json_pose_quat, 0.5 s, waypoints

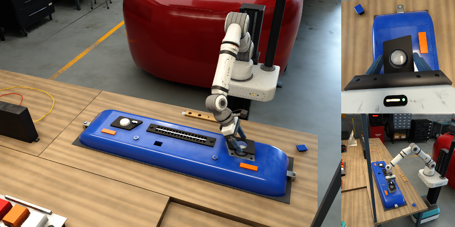R 660 128 126, -1 55 -83, 100 1 0, 79. Base. Camera 1667 212 1060, -73 -30 -62, -36 93 -2
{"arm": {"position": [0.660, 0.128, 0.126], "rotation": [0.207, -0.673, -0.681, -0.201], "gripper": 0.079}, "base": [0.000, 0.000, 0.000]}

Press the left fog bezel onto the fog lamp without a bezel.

{"arm": {"position": [0.660, 0.133, 0.104], "rotation": [0.211, -0.673, -0.680, -0.202], "gripper": 0.066}}
